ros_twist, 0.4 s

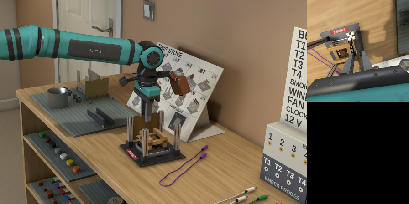R 593 -311 114, 0 0 -100, 43 90 0, 24. Base. Camera -669 -1296 795, 74 56 -36, 62 -79 4

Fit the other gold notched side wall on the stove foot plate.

twist: {linear: {x: 0.027, y: 0.056, z: 0.070}, angular: {x: 0.00, y: 0.00, z: 0.01}}
gripper: {position: 0.024}
cmd_vel: {linear: {x: 0.000, y: 0.000}, angular: {z: 0.000}}
